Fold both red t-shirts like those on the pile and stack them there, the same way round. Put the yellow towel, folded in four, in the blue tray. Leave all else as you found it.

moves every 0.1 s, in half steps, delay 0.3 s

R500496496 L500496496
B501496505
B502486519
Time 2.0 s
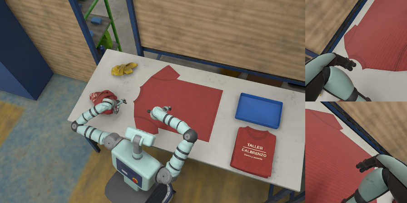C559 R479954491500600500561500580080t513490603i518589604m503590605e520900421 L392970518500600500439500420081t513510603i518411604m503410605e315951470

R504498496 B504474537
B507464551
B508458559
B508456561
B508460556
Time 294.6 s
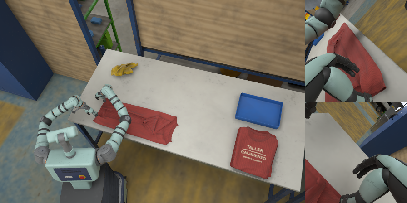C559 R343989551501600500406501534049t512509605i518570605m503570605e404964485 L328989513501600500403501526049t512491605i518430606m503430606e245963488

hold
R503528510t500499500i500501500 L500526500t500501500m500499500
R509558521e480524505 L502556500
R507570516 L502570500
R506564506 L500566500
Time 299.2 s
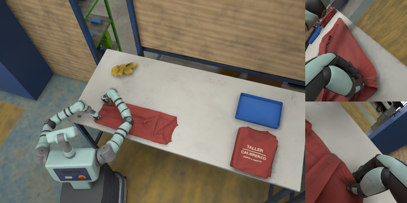C559 R351999552501600501406500534000t512532605i518544606m502543606e408967483 L335999512501600500403501526000t514465602i517453604m503452604e250973487

hold
hold
R508462496 L506454492
R514418493 L513410487
R523394487 L521394481t501491497
R529400482 L527402476
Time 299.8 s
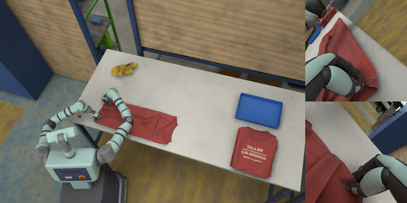C559 R351999552501600500406501534000t512532604i518544606m504543606e408967483 L335999512501600500403501526000t514465602i517453604m503452604e250973487

R519438487 L519440481i500508497
R506478496
Lt501491496i500509497
hold
hold
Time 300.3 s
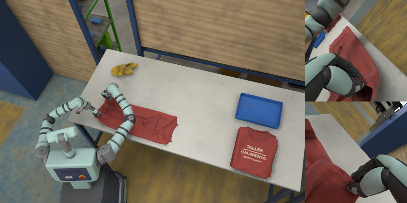C559 R357983550501600501406500534000t512532604i518544606m504543606e413956482 L341982508500600500403500526000t514465602i517452604m503452604e254958490

L498496496m501503499
R498496494 L498496496t500490496
R496498496 L498496496
hold
hold
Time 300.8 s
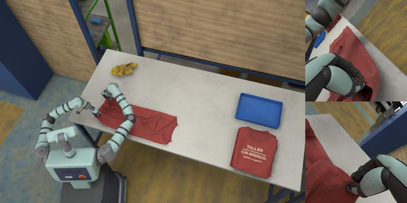C559 R357983550501600500406500534000t512532604i518544606m504543606e413956482 L340982508501600500403501526000t514465602i518453605m504452604e254958490

R498496498
hold
R508476492 L507476490
R527438488 L523440477
R543414480 L538416468
R549412477 L546412465
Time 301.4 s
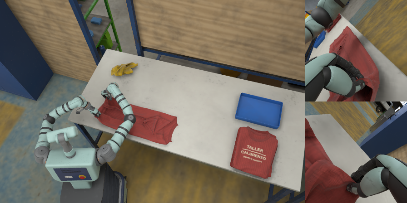C559 R357982550501600500406501534000t512532604i518544606m504543606e413956482 L340981508501600500403501526000t514465602i518453605m504452604e254958490

R556416475 L552416463
R562420476 L558420465
R549440481 L546440475
R521470489 L521472487
L500492496
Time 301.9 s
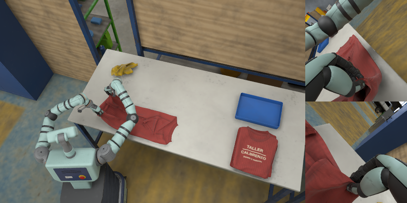C559 R370961545501600501406500534000t512532604i518544606m504543606e419946478 L353960500500600500403500526000t514465602i518453605m504452604e264943491

hold
hold
hold
R500496496
B500499500
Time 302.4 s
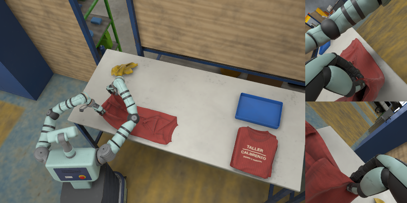C559 R374955543501600500406501534000t512532604i518544606m504543606e422941476 L357954498501600500403501526000t514465602i518453605m504452604e270938490

B498494500
B494485500
B491475501
B488466501
B485458500
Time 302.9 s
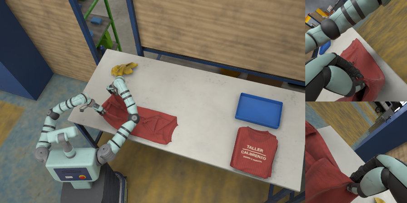C559 R376955543501600500406501534000t512532604i518544606m504543606e425941475 L359955497501600499403501526000t514465602i518453605m504452604e273938488

B482451500
B480446500
B479442500
B478439500
B478438500
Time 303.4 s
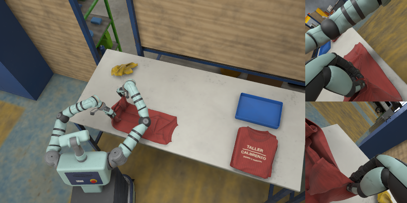C559 R402955534501600500406501534000t512532604i518544606m504543606e449941467 L384954488501600500403501525000t514465602i518453605m504452604e297937480

B478438500
B478440500
B479443500
B481448500
B483454500
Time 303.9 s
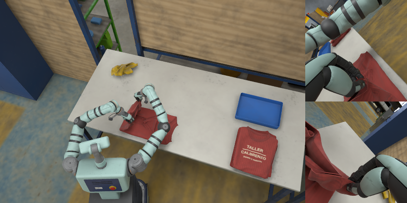C559 R436955522500600500406500534000t512532604i518544606m504543606e483941455 L419955476500600500403500525000t514465602i518453605m504452604e331938468

B486461500
B489469500
B492478500
B496488500
hold
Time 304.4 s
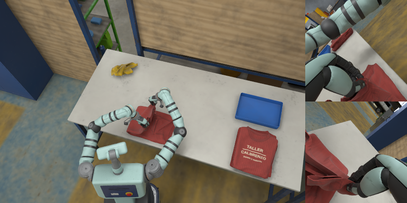C559 R459955513500600500406500534000t512532604i518544606m504543606e504941447 L442954467500600500403500525000t514465602i518453605m504452604e352938460

hold
hold
hold
hold
hold
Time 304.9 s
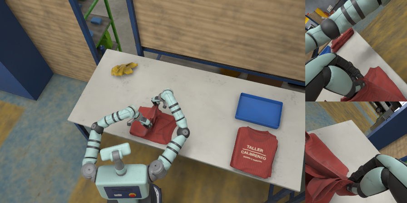C559 R462955512501600500406501534000t512532604i518544606m504543606e510941445 L445955467501600500403501525000t514465602i518453605m504452604e358938458

hold
hold
hold
hold
hold
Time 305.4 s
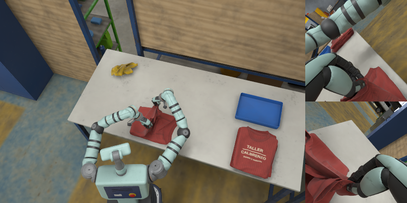C559 R463955512501600500406500534000t512532604i518544606m504543606e510941445 L446954466500600500403501525000t514465602i518453605m504452604e359938458

R502498496 L502498496
R515508491 L515510491
R533522484 L531524486
R549540479 L549538479
R559552477500502500500 L560552475500502500500
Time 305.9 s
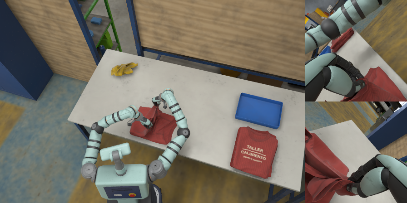C559 R464956512501600500406501534000t512532604i518544606m504543606e510941445 L447955466501600500403501525000t514465602i518453605m504452604e359938458

R559560477 L557560477
R551564479 L549564479
R543570480 L541570480
R537572482 L537572482
R529558486 L527560488
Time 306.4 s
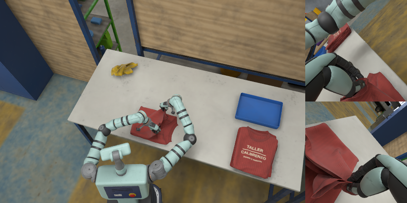C559 R479970507500600501406500535000t512532604i518544606m504543606e521948436 L461969461500600499404500526000t514465602i518453605m504452604e370944456

R517540491 L517542491
R506518494 L506518494
L498502496
hold
hold
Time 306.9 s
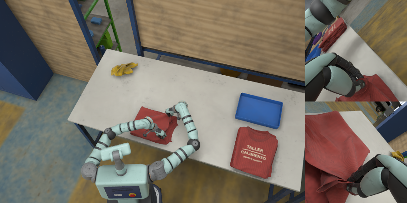C559 R487986504500600500406500535000t512532604i518544606m504543606e527957429 L470986458500600499404500526000t514465602i518453605m504452604e377955454

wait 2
R498498498 L498498498
R498498500 L498498500
hold
L498496498
hold
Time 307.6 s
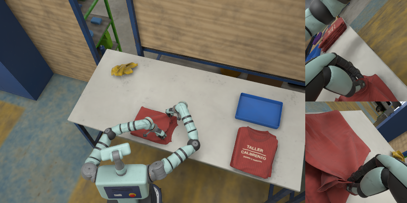C559 R487986504501600500406500535000t512532604i518544606m504543606e527957429 L470986458500600499404501526000t514465602i518453605m504452604e377955454

hold
R506512494 L506512494
R514528493 L515528491
R520532495 L517534491
R518530495 L514532493
R508518494 L506518494
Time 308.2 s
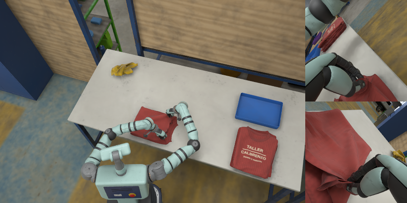C559 R489990503501600500406501535000t512532604i518544606m504543606e527959428 L471989457500600499404501526000t514465602i518453605m504452604e379957453

L500502496
hold
hold
hold
Rt502517494i498488495 L498498498t500491497i499508497m500502500
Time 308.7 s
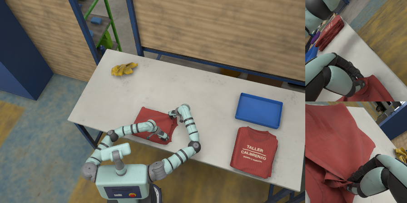C559 R491995503501600500406500535000t512532604i518544606m504543606e528961426 L474994456500600499404501526000t514465602i518453605m504452604e381959452

Rt501507497i499497498m500502498 Lt500499499i499501499m500497500
Rt501492500i500514501m500513500 Lt499512501i500490500m499489501
Rt501484500i500514499m500519499 Lt499519502i500484501m499485501
Rt501481501i500519499m500519500 Lt499519502i500484501
Rt500487500i500512499m500511500 Li500491500
Rt500495500i500507500m500504500 Lt500505500i500497500
hold
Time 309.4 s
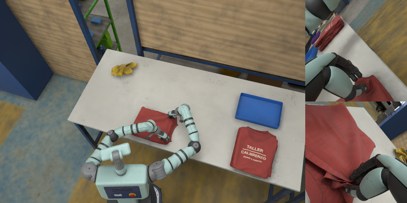C559 R491995503501600500406501535019t513524604i518554606m504556605e528961426 L474994456500600499404501526022t513477604i518442605m503441605e381959451

R498496498
hold
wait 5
R515494491t500498500i500501500m500501500 L515494491t500502500i500498500m500498500e516484493
R531486486i500502500m500502500 L531486484t500503500i500497500m500497500e533468488
R535460484t500496500i500504500m500504500 L535462484502498500500t500504500i500496500m500495500e535448486
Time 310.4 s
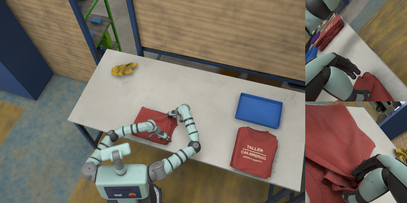C559 R492995503501600500406501535035t513515605i518564605m503563605e528961426 L474994456500600499404501526035t513485604i518437605m503437605e381959452

R527436486500502500500t500498500i500502500m500502500 L525440491500496500500t500502500i500498500m500498500e527440488
R504420494500504500500t500494500i500505500m500505500 L500426502500492498500t500505500i500495500m500495500e502434498
R482420503500504500500t500498500i500502500m500502500 L479422509500490498500t500503500i500498500m500498500e482438507
R467434508t500495500i500505500m500505500 L469434514500490500500t500505500i500495500m500495500
R467454508500502500500 L469454514500494500500
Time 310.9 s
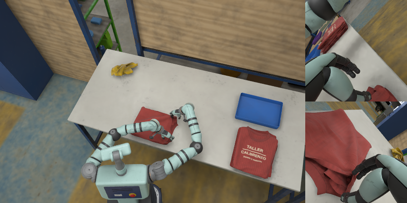C559 R499985500500600501407500536041t513512605i518567605m503567605e530956423 L481985454500600500403500524042t513488604i518433605m503433605e387948449

R482476505500502500500 L482476507500498500500
R494490500
hold
hold
L496496498
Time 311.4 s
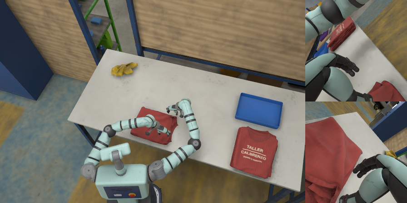C559 R493973502501600500408500538052t513507605i518572605m503572605e528950427 L475973458500600500402500518052t512493604i518428605m503428605e381937451

B498496507
B494490520
B490482533
B487475545
B485470555
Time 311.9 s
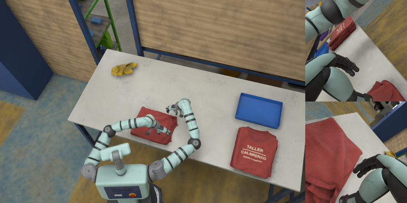C559 R491973503501600500407501537052t513507605i518572605m503572605e528950428 L474972458501600500401501517052t512493604i518428605m503428605e381937451

B483466563
B481462569
B481461572
B481461573
B481462570
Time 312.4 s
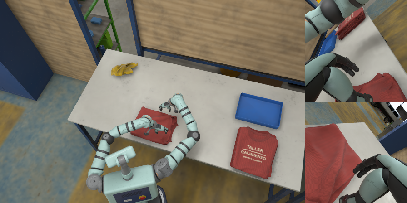C559 R477973510500600500401500517052t513507605i518572605m503572605e528950442 L469973462500600500400500497052t512493604i518428605m503428605e379937438

B482465564
B485469556
B487474547
B490481536
B494489522
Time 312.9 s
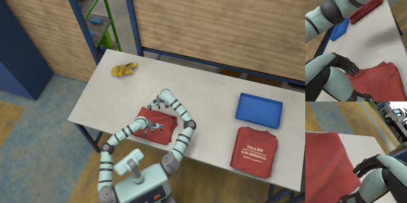C559 R455972514500600500401500489052t513507605i518572605m503572605e521950466 L461972466500600500405500469052t512493604i518428605m503428605e381937416

B498495509
hold
hold
hold
hold
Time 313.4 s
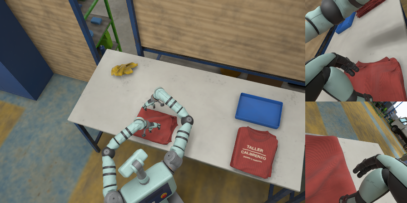C559 R448973514500600500402500481052t513507605i518572605m503572605e518950471 L458972467500600500408500461052t512493604i518428605m503428605e382937411

hold
hold
hold
R496498500500502500500t500499500m500501500 L492496498500494500500t500501500
R494498502500504500500t500498500i500502500m500502500 L486496499500486500500t500502500i500498500m501499500
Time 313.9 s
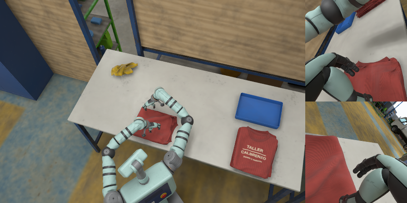C559 R449973515500600500402500481052t513507605i518572605m503572605e519950471 L458972467500600500408500461052t512493604i518428605m503428605e383937411

R490498503500506500500 L480498501500478500500
R488498503500506498500t500498500m500502500 L476498501500474500500t500502500i500498500m500498500
R488500505502506498500 L472498500500472500500
R488500505502508500500t500498500i500502500m500502500 L474498502500472500500t500502500i500498500m500498500
R488500505500508500500 L476498503500472500500
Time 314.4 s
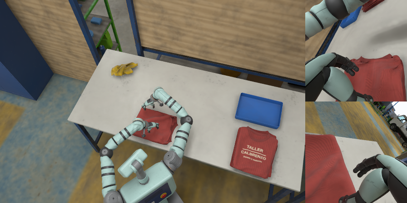C559 R447973516500600500401500485055t513506605i518573605m503573605e518950472 L455973468500600500413500450055t512494604i518427605m504427605e380936410

R488500505500508498500t500498500i500502500m500502500 L476498501502472500500t500502500i500498500m500498500
R488502503500508498500t500498500 L474498502502472500500t500502500
R488502503500508500500t500498500i499502500m500502500 L474498502500472500500t500502500i500498500m500498500
R490500503502508500500t500498500 L476500503500472500500
R490500503502508500500t500498500i500502500m500502500 L476500501500472500500t500502500i500498500m500498500
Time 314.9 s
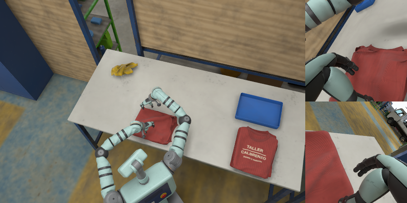C559 R443974518502600500400502492059t513504605i518575606m503576605e515951473 L448973470501600500430501428059t512496604i518424605m504425605e373930408

R490500503500506498500 L476498501500472502500
R490500503500506498500t500498500i500502500m500502500 L478500501500472502500t500503500i500498500m500498500e500478492
R490502503500508500500 L478500503500472500500e506476494
R490504501500508500500t500498500i500502500m500502500 L478500503500472500500i500498500m500498500e504482494
R490502501502508498500 L478500503500472500500
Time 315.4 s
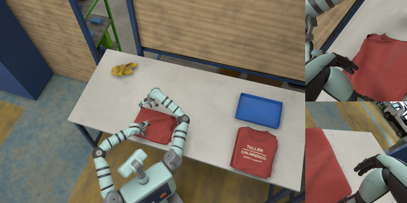C559 R441975520503600500400503499064t513501605i518578606m503578605e512951473 L441974471500600500452500412064t512499604i518422605m503422605e371925405

R492502502502506498500 L480500501500474500500
R494500500500504500500 L488500499500484500500m500499500e496516504
L496498498e487546513
Le485560515
R498498498t500499500i500501500m500501500 L494498498500494500500t500501500i500499500m500499500e493548514
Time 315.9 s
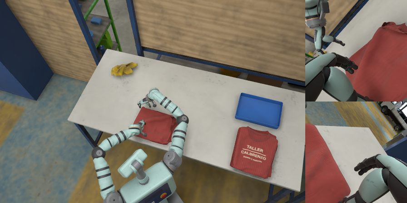C559 R438977521503600500400503506068t513499605i518580606m503580605e510952474 L435975472500600500476500403068t512501604i518420606m503420605e371920404

R496498498500504500500 L486498499500482500500e500520506
R494500500500508500500 L482500501500476500500
R492502502500508498500 L480500501500472500500
R492504502500506498500 L480502503500472500500
R492504502500506500500 L480504503498472500500
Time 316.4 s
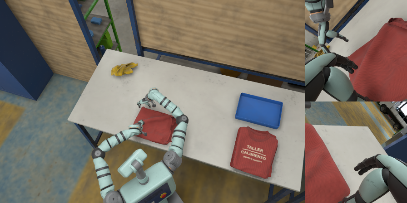C559 R437978522503600499400503508070t512498605i518580606m503580605e510952474 L433975473501600499485500401070t512502604i518419606m503420605e369928406

R492504502502508500500 L480504503498472500500
R494502500502508498500 L480504503498472500500
R494502500500508498500 L480504501498472500500
R492502500500506500500 L482504501500472500500
R492504500500506500500 L482506501500472500500
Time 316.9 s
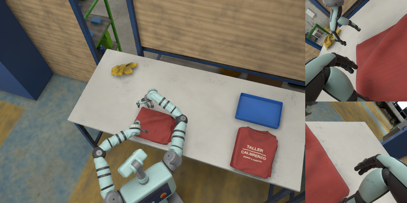C559 R435980523504600499401504515070t512498605i518581606m503581605e509952474 L427977475501600498512498401070t512502604i518419605m503419605e371925405

R492506500500508500500 L482508503498472500500
R492504500500508498500 L482508503498472500500
R494504498500506498500 L482508503498472500500
R494504498500506500500 L482508501498472500500
R494506500500508500500 L482510501500472500500
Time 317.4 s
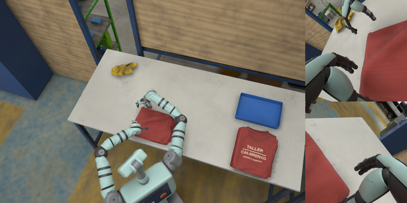C559 R433982524505600498403506523070t512498605i518581606m503581605e507953475 L422980476502600497541496409070t512502604i518419605m503419605e375923406

R494506500500508498500 L482510501500472498500
R494504498500506498500 L484510501498472498500
R494504498502506500500 L484510503498472500500
R496506498502508500500 L484510503498472500500
R496506498500506498500 L486508501498476500500
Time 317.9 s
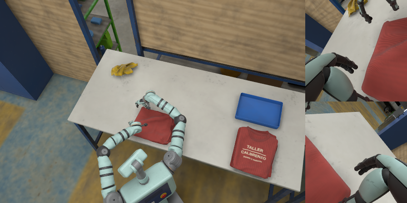C559 R431984525506600498404507529070t512498605i518581606m503581605e506954475 L417984477505600496564494424070t512502604i518419605m503419605e379923407

R496502496500504500500 L488506499500482500500
R498500496500504500500 L492504498500488500500
hold
hold
R498512500t500501500i500499500m500499500 L496514504t500499500i500501500m500501500
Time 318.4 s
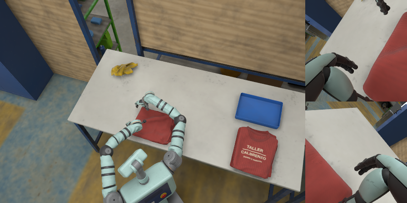C559 R431986525506600498406507534070t512498605i518581606m503581605e506954475 L414986479506600496578493438070t512502604i518419605m503419605e383925408

R496532504t500503500 L491534512t500498500i500502500m500502500
R498544504t500501500m500498500 L493544512t501496501m500501500
R500550502t500503500i500498500 L496550506t501490501i500505501m500503500
R500554498t500509501i500494501m500496500 L498556500t501500500i500501500m500501500
R498556496t500501500i500499500m500499500 L500556496t500502500
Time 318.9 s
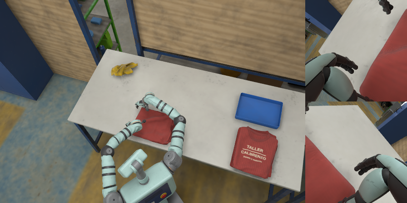C559 R430993526507600497406507534067t513500605i518580606m503580605e506958475 L413993481506600495579493439067t512500604i518421606m503421605e384930410

R500534496t500498500 L498534496
R500508496
Rt500496499m500501500 Lt500502500
Lt499502499
Rt501497499
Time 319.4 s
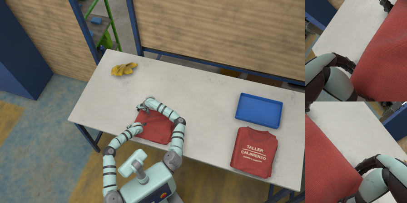C559 R430999526507600498406507534062t513502605i518578606m503578605e506963474 L412999481506600495579493439064t513499605i518422606m503422605e384937411

hold
Rt501501500m500499500 L502498496t499499500m500501500
R504500496t501507501i500497500m500498500 L504498494t500493501i500504500m500503500
R506500496t501512501i500494501m500496500 L504498494t500496500i500501500m500502500
R506500496t501518500i500490500m500494500 L504498494t500497500m500501500
R504500496t501514500 L504500496t500493500i500503500m500502500
R502502496t501515499i500492500m500495500 L504500496t500497500m500505500
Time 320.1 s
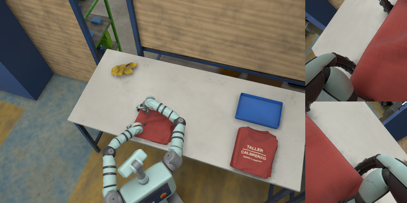C559 R430999526507600498406507534063t512502604i518578606m503578605e506963474 L412999481506600495579492439063t513499604i518422606m503423605e384937411

R502502496t500495500i500502500 L504500496t500496500i500504500
R502502496t500501500i500498500m500499500 L502500496t500497500i500504500m500505500
R502504498t501509499i500494499m500497500 L502500496t500495500i500504500m500505500
R506502496t501516498i500488498m500495499 L504500496i500504500m500505500
R506502496t501517497i500489498m500494499 L504500496t500495500i500504500m500505500
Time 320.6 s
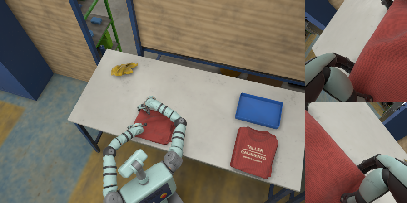C559 R432999525507600498406508534046t512511605i518568606m503570605e507963474 L414999480506600495579492439053t512493604i518427606m504428605e385937411

R504504496t501517497i499490498m500493499 L504502496t500495500i500505500m500504500
R504504496t501515497i499492499m500494500 L502502496i500505500m500505500
Ri500492499m500495500 L502502496t501495501i500505500
R502504496t501511498i500493499m500495500 L504502496i500505500m500505500
R504504496t502510498i500494499m500495500 L504502496i500505500
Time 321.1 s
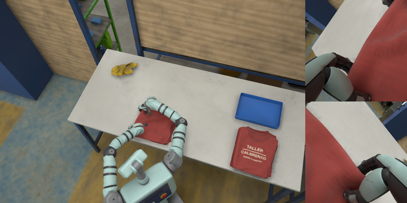C559 R433999525507600498406507534028t513520603i518558604m503565604e508963473 L415999480506600495579492439043t511489604i518432606m504434605e385937411

Rt502510498i500494499 L504502496t501495500i500506500m500505500
R504504498t502511497i500494498m500496499 L504504496t502495500
R504504498i500494498m500496499 L504504496t502495500i500506500m500505500
R504504496t502510497i500494498m500496499 L504504494t502495500
R504504496 Lt502494500i500506500m500505500
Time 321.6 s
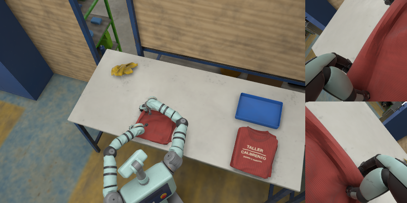C559 R434999524507600498406507534014t512527603i518551604m503557605e510963473 L416999479506600495579492439031t511484605i518440606m504441605e386936411

R504504498t502509498i499494499 L504504496
R504504496t502509498m500498500 L504504496t502494500i500506500m500505500
R506504496 L504506494t502494500i500505499
R506506496t502509497i500491497m500497499 L504506494t502493500i500507499m500506500
R506506496t502509497m500496499 L504506496t502492499i500508498m500503499
